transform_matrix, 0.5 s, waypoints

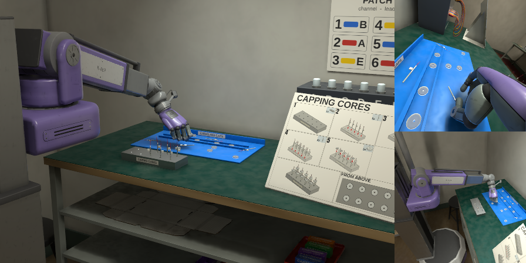R 662 20 823, 26 -6 -96, -26 -97 0, 2, tips 18 32 104, 18 64 105, 6 36 87, -9 31 78, -18 32 70. Base. Camera -752 -1071 1341, 78 57 -26, 59 -81 0
matrix: 0.932 -0.256 0.256 0.662 -0.248 -0.967 -0.063 0.020 0.264 -0.005 -0.964 0.823; gripper: 0.002; thumb: 0.018 0.032 0.104; index: 0.018 0.064 0.105; middle: 0.006 0.036 0.087; ring: -0.009 0.031 0.078; little: -0.018 0.032 0.070
base: 0.000 0.000 0.000

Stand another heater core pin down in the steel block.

matrix: 0.643 -0.749 0.159 0.662 -0.714 -0.661 -0.230 0.020 0.278 0.034 -0.960 0.822; index: 0.018 0.063 0.105; middle: 0.006 0.036 0.086; ring: -0.009 0.032 0.077
